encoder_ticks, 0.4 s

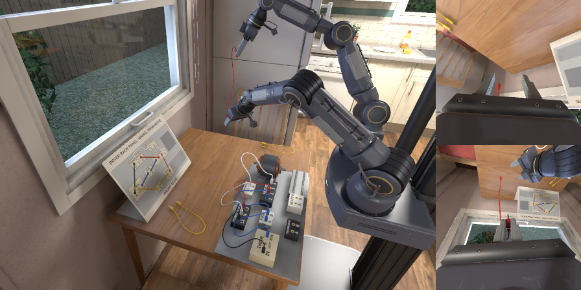R joints -10 36 8 37 -22 85 -6, 642 -195 559, 44 12 -89, -26 97 0, 10. L joints -22 62 13 69 -42 27 13, 635 -138 243, 46 -39 -80, 65 76 0, 60. Torso joints 574. Base. Camera 328 902 837, 28 -78 -56, -93 -35 2
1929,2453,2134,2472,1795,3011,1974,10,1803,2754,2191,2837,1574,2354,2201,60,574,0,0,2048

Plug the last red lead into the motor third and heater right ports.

1930,2454,2134,2471,1795,3011,1974,0,1804,2794,2220,2766,1594,2392,2175,28,574,0,0,2048
